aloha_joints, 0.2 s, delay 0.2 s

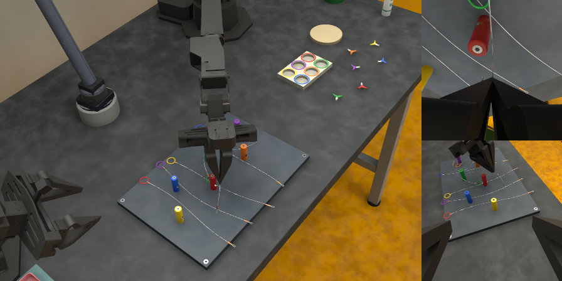R joints -4 -30 138 58 66 89, 306 -329 193, 30 76 -58, 91 -40 -6, 66. L joints 58 49 47 0 56 6, 408 -88 59, 24 -40 -88, 79 61 -6, 0. Camera 759 -598 819, -40 56 -72, 85 52 -7
[1.012, 0.847, 0.827, 0.007, 0.983, 0.108, 0.00, -0.072, -0.524, 2.413, 1.019, 1.147, 1.546, 1.00]

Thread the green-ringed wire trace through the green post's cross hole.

[1.005, 0.829, 0.870, 0.008, 0.922, 0.137, 0.00, -0.072, -0.524, 2.413, 1.019, 1.147, 1.546, 1.00]
